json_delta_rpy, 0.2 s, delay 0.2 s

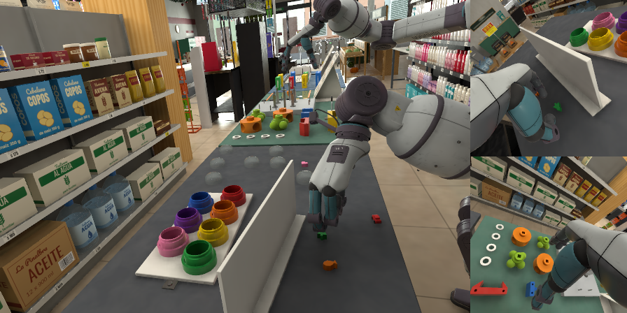R 763 58 272, 0 0 -100, 100 0 0, 119, tips 21 -14 152, 30 130 154, 6 130 155. L 366 803 39, 0 0 -100, 0 -100 0, 26, tips 24 -26 133, 25 -91 135, 9 -55 92. Base. Camera 179 1320 402, 58 -73 -35, -80 -58 -12

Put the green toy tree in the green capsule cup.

{"left": {"position": {"x": 7.3, "y": 5.9, "z": -18.0}, "rotation": {"roll": 0.0, "pitch": 0.0, "yaw": 4.5}, "grip": 0.16, "thumb": {"thumb_x": -0.1, "thumb_y": -5.0, "thumb_z": 0.0}, "index": {"index_x": 0.0, "index_y": 5.0, "index_z": 0.0}}}
